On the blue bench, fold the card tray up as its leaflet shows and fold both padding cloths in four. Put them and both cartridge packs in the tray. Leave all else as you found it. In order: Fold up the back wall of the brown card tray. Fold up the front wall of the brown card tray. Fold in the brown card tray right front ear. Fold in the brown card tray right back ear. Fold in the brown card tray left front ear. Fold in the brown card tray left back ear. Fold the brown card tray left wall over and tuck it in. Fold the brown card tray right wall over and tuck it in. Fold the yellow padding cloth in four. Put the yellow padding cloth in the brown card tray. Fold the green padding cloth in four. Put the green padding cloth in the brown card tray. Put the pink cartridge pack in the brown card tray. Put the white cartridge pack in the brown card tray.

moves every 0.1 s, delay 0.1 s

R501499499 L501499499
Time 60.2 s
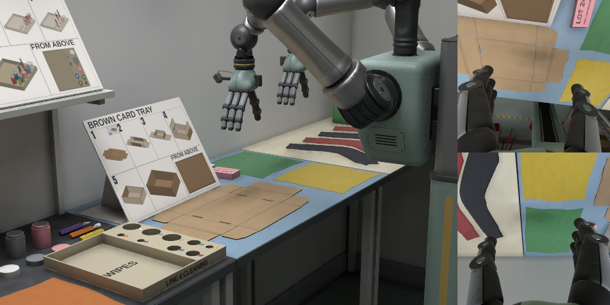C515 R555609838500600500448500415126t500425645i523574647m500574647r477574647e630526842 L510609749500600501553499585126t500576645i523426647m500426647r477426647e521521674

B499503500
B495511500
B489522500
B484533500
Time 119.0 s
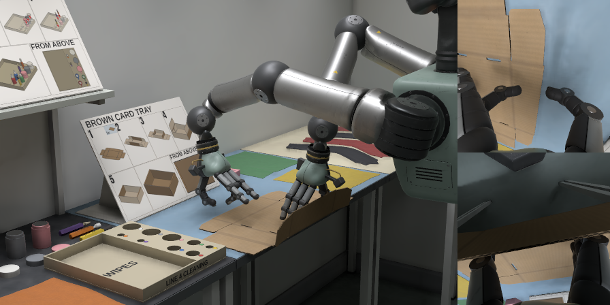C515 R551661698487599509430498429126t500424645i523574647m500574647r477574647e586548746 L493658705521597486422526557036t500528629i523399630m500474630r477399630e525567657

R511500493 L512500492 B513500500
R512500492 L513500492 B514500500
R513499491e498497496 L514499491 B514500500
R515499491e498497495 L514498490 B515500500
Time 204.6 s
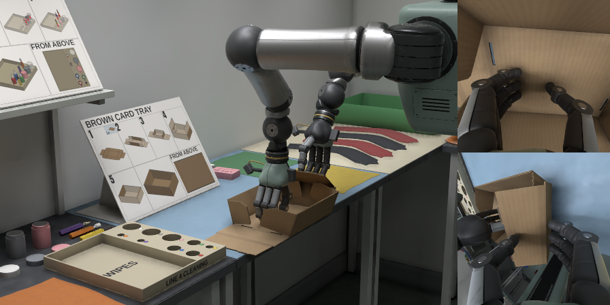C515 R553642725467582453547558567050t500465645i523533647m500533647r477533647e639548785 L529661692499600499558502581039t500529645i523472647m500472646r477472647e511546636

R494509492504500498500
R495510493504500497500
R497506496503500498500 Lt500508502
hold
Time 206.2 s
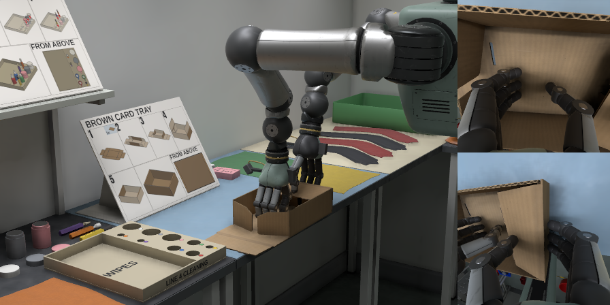C515 R548651719484596478555527579048t500464644i523530646m500530646r477530646e612546776 L529661692499600499558502581040t500529645i523472647m500472646r477472647e511546636

hold
R503511503503501497500
hold
hold
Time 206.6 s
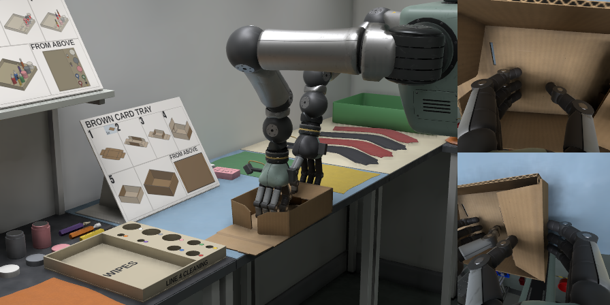C515 R549651720485597480556526579049t500463643i523530646m500530646r477530646e610545775 L529661692498600499558502581040t500529645i523472647m500472646r477472647e511547636

R502506502499500500500 Lt500507501
R502501501495500502500
R502497501494501503500t500504501i500501500m500501500r500501501
R502494502495500504500t500501501i500503500m500503500r500503501 Lt500506502
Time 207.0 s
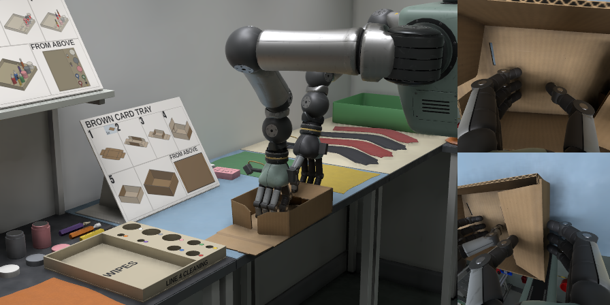C515 R549651720482595474555532577048t500465644i523531646m500531647r477530646e614546777 L529661692499600499558502581040t500529644i523472647m500472646r477472647e511547635

R502492501495500504500t500499500i500504500m500503500r500504500
R501492500495500504500t500499500m500503500r500503500
R500495500496500503500 Lt500507503
hold
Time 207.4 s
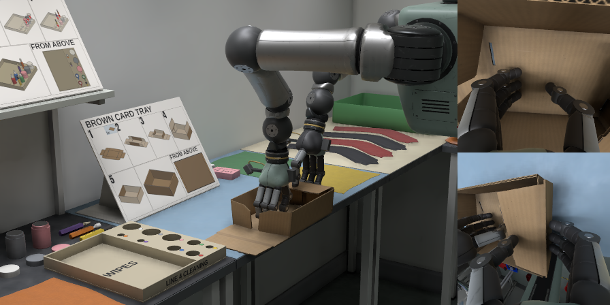C515 R549648720476591467552541575052t500464645i523534646m500534647r477534647e621547780 L529661692499600499558502581039t500529644i523472647m500472646r477472647e511547636

Rt500499501
R500500499
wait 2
Rt500499500
hold
R500501500
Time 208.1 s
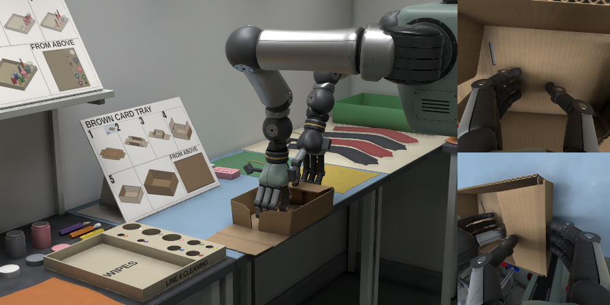C515 R549648720476591466552542574053t500464645i523534646m500534647r477534647e623547781 L529661692499600499558502581039t500529645i523472647m500472646r477472647e511546636

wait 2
R500500499
R500502499502500498500t500501500i500499500m500499500r500499500
R500505498505500496500
R499508498507500495500
